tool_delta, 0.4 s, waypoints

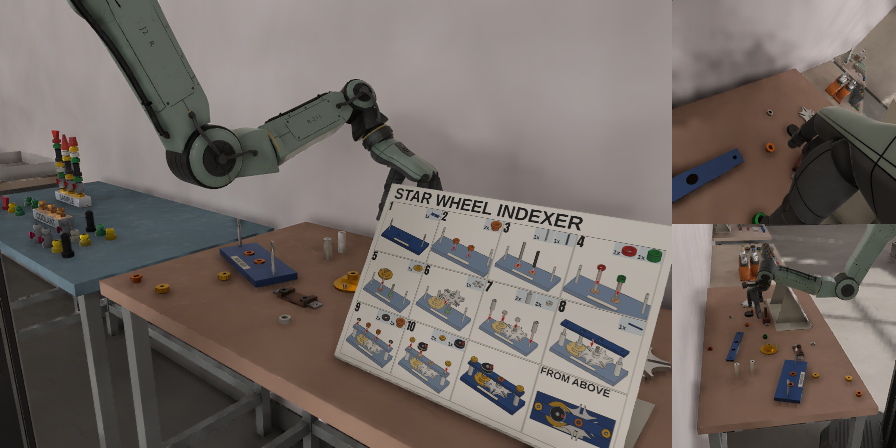R 153 282 1041, 0 100 0, 88 0 -48, 81, tips 20 -12 148, 19 125 148, 8 52 90, -13 48 80. Base. Camera 442, 0 27 96, 100 1 0

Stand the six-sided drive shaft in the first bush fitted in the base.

R475524506499500522477t500518501i500486502m500499501r500500500 B500500500
